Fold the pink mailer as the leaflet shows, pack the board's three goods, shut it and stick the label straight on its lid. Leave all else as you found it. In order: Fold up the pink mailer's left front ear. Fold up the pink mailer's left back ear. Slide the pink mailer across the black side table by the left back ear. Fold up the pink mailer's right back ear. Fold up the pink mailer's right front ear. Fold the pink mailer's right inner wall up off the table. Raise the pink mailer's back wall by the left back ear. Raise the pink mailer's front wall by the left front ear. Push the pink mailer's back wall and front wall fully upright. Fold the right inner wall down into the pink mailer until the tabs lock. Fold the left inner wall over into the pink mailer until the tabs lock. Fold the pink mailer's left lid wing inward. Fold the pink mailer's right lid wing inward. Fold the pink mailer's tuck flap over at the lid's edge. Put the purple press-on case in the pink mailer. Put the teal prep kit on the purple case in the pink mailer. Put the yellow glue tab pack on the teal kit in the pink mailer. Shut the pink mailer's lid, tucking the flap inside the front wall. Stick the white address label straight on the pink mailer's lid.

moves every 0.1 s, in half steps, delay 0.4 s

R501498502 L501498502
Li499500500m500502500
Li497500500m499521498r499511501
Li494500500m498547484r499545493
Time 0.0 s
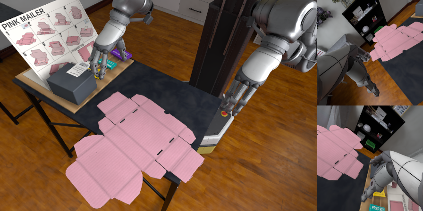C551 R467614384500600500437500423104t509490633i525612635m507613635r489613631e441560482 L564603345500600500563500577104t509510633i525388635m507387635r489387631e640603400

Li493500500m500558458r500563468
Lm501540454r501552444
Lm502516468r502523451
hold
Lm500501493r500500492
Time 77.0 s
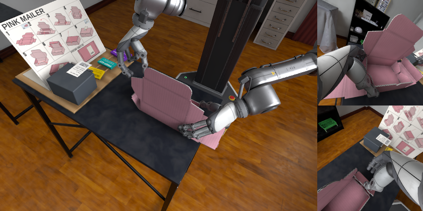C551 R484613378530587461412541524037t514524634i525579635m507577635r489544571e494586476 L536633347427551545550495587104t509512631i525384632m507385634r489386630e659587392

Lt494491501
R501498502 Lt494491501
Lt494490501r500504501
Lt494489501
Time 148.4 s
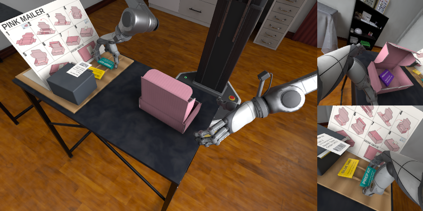C551 R453636416488598483414498552072t512507634i525596636m507596635r489544569e461559492 L545624342429553546552495585104t506539615i525357612m506357612r489357608e669566374

Rt500514499r500501497
Rt500514499r500501497
R501490502t500514500r500501497
R501474502t500514500r500501498
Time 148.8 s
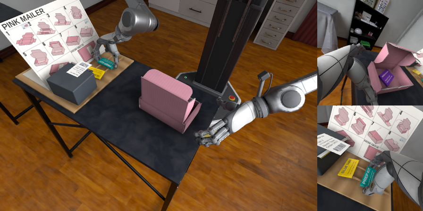C551 R453636416488598483414498552072t511507634i526595635m507595635r489544565e461559492 L545624342429553546552495585104t506539615i525357612m506357612r489357608e669566374

R501458502t500514500
R501446502t500514499r500502499
R512444492t500514499e490478492
R530450480500498500500t500514499e497486475
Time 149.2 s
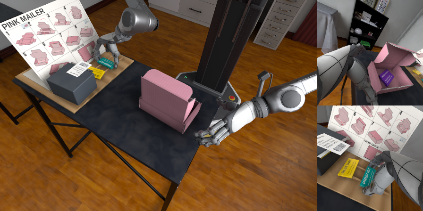C551 R453635416488598483414498552072t511507634i526595635m507595636r489545561e461558492 L545624342429553547552495585104t506539615i525357612m506357612r489357608e669566374

R556466459t500514500m499493499e514504449
R583480442500496500500t500514500e531520429
R599488428500496500500t500514500e544526414
R604492428500496500500t500514499e553526410
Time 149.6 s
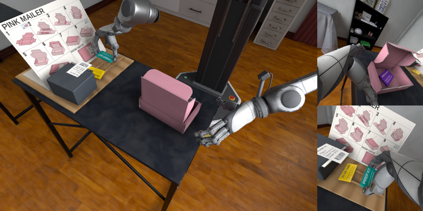C551 R454624415488598483414498551072t512507634i526595635m507595636r489547560e459555491 L545624342429553546552495585104t506539615i525357612m506357612r489357608e668565374

R601490427500496500500t500514499e557520408
R602490429500496500500t500514499e554500403
R602490429499496498500t500514500e552482397
R601490427499496498500t500514500e556474397
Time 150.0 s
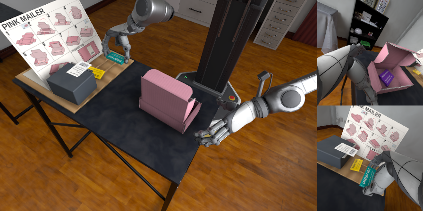C551 R471621402488598483413498549072t511507634i526595635m507595635r489547560e467559476 L545624342429553546552495585104t506539615i525357612m506357612r489357608e668565374

R598494426499496498500t500514500e568482403
R594498422t499514499e583494412
R590506419500498500500t499514499e594498417
R583512418t499514499e603496422
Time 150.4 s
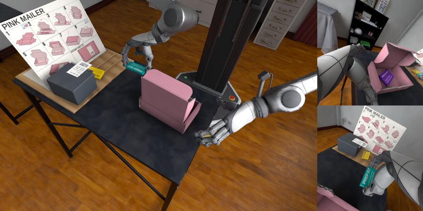C551 R492619387489598482412498547072t511507634i526595635m507595635r489547560e478557456 L545624342429553546552495585104t506539615i525357612m506357612r489357608e669566374

R565526426t499514500e597498438
R539544440t499514500e586504456
R515558460t499514500e568512475
R503560483t499515499m500494499e546516490
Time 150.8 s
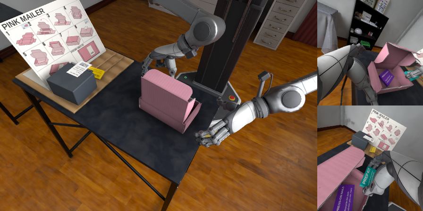C551 R511620371489598483411498546072t511507634i526595635m507595635r489547560e497556438 L545624342429553546552495585104t506539615i525357612m506357612r489357608e669566374

R497550499t499515499e529518500
R495532504t499514499
R497516503t499514499
Rt499514499
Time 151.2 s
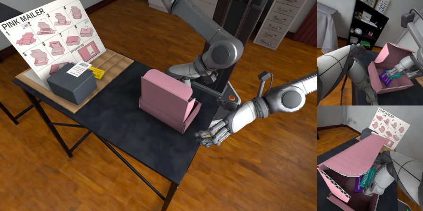C551 R519629359489598483411498546072t511507634i526595635m507595635r489547560e511558432 L545624342429553547552495585104t506539615i525357612m506357612r489357608e669566374

Rt499514500
Rt499514500
Rt499514500
Rt499507500i500497500m500497500
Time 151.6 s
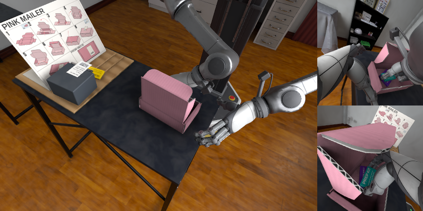C551 R519635359489598483411498545072t512507634i526595635m507595635r489547560e513560432 L545624342429553546552495585104t506539615i525357612m506357612r489357608e669566374

Rt500500499i500501500m500500501
R499500503m500501500
R499496503t500499500i500501500
R497486503i500501500m500501500
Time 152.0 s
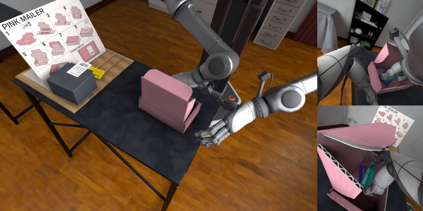C551 R519635359488598483411497545072t511507634i526595635m507595635r489547560e513560432 L545624342429553547552495585104t506539615i525357612m506357612r489357608e668566374

R497470503t500499500i500501500m500502500
R498454510t499496500i500505500m500505500
R497444521t499493500i500508500m500508500r500498505
R482444541t498491500i500510500m500509500e440486519
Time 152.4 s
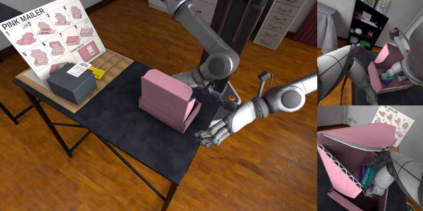C551 R519634359489598483411498545076t511505633i526596635m507596635r489547560e513560432 L545624342429553547552495585104t506539615i525357612m506357612r489357608e669566374

R457448566i500506500r500499506e416490538
R435460583r500499506e401494558
R418472590m499500501r500499505e400496570
R407478585504500498500r500499504e403484571
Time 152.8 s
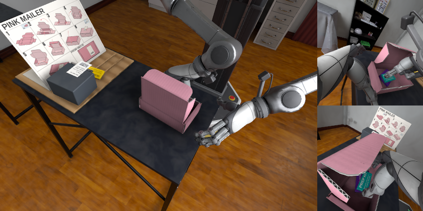C551 R518624363489598482411498545091t510498633i526605636m507605635r489545564e504557435 L545624342429553547552495585104t506539615i525357612m506357612r489357608e669566374

R396472570505500498500e410470568
R386470554507498497500e417460564
R377474543509496496500e426458560
R371480541511496495500e433456559
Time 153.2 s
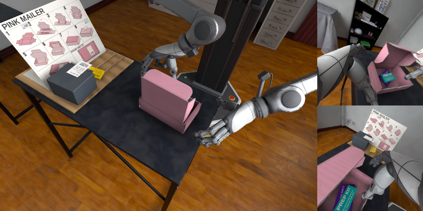C551 R502618379490598482411499545096t510495633i526607636m507607635r489544570e483556448 L545624342429553547552495585104t506539615i525357612m506357612r489357608e669566374

R370480542511496495500e439454559
R372482541509496496500e447456557
R375486540509496496500e457460555
R389510536507496497500e472476544
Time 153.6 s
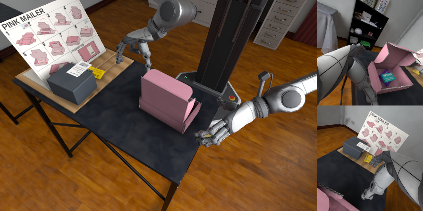C551 R478613389493599487410499543096t510495633i526607636m506607636r489544571e467547462 L545624342429553547552495585104t506539615i525357612m506357612r489357608e669566374

R408544529505498498500
R433568522504498498500
R458570515504498498500
R480554509
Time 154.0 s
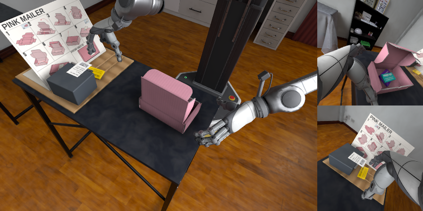C551 R453611397497600494408500540096t510495633i526607636m506607636r489544571e458539473 L545624342429553546552495585104t506539615i525357612m506357612r489357608e669565374

R494526505
hold
hold
hold
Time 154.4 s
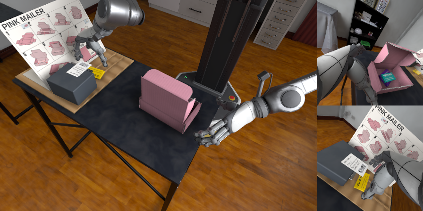C551 R442624400499600497408500539096t510495633i526607636m506607636r489544571e459544475 L545624342429553546552495585104t506539615i525357612m506357612r489357608e669565374

hold
R503516501
R502530504500498500500
R502542504e513518490
R501540502498498501500
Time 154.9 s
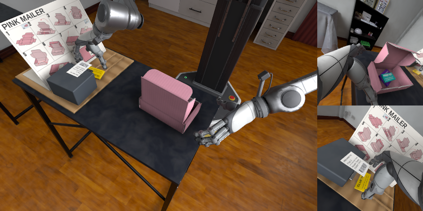C551 R442625400498600496408500539096t510495633i526607636m506607636r489544571e459544475 L545624342429553546552495585104t506539615i525357612m506357612r489357608e669565374

R501534502
R502524504
R502512504
R501504502
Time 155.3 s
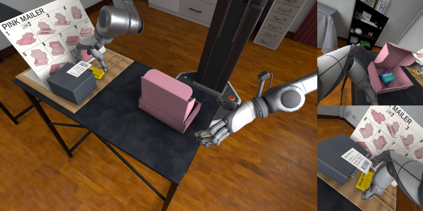C551 R442632400499600497407500538096t510495633i526607636m506607636r489544571e461548474 L545624342429553546552495585104t506539615i525357612m506357612r489357608e669566374

hold
hold
Rt500503501i500499500m500499500
Rt501507501i500495500m500495500
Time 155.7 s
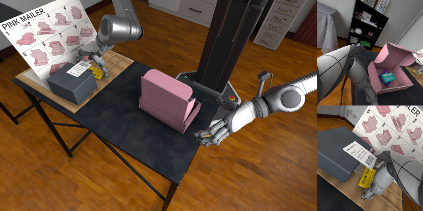C551 R443637400499600496407500538096t510495633i526607636m506607636r489544571e462550474 L545624342429553546552495585104t506539615i525357612m506357612r489357608e669565374

Rt502509500i500492500m500492500
Rt502510500i500490500m500490500
Rt501509500i500490500m500490500
Rt502509500i500490500m500490500
Rt500503500i500501500m500500499
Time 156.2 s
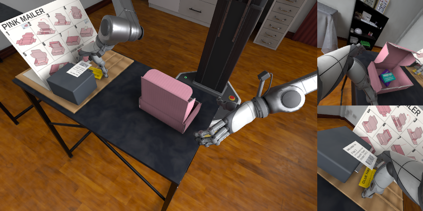C551 R442637400498600496407500538085t511501634i526602636m506602636r489544571e462550474 L545624342429553546552495585104t506539615i525357612m506357612r489357608e669566374

Rt500508500i499500500m500499499r500500498
Rt500514500i499498500m500497499r500500497
Rt500512500i499495500m500495500r500500497
Rt500513499i500492500m500492499r500500497
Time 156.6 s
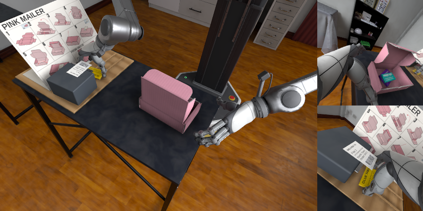C551 R442637400498600496407500538072t511506634i526594636m506594636r489544571e462550474 L545624342429553546552495585104t506539615i525357612m506357612r489357608e669566374

Rt500512499r500500497
Rt500512499m500492499r500500497
Rt500513499r500500497
Rt500513500i499494500m500493500r500501497
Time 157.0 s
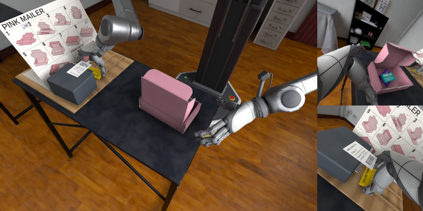C551 R442637400498600496407500538071t512509634i526596635m506596635r489544568e462550474 L545624342429553546552495585104t506539615i525357612m506357612r489357608e669566374

R501494502t500513500r500501497
R501480502t500513500r500501497
R501464502t500513499
R501448502t500513499r500501498
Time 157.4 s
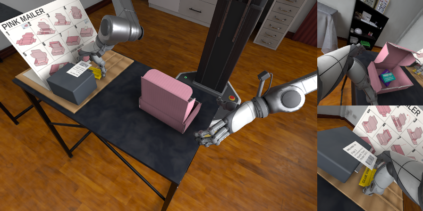C551 R442637400498600496407500538071t512508634i526595635m507595635r489544564e462550474 L545624342429553546552495585104t506539615i525357612m506357612r489357608e669566374

R503436503t500513499r499502499e483466501
R514418498t500513499e482458499
R533408489498502501500t500513499e487460495
R560412481496502502500t500513499i500494500e496472482
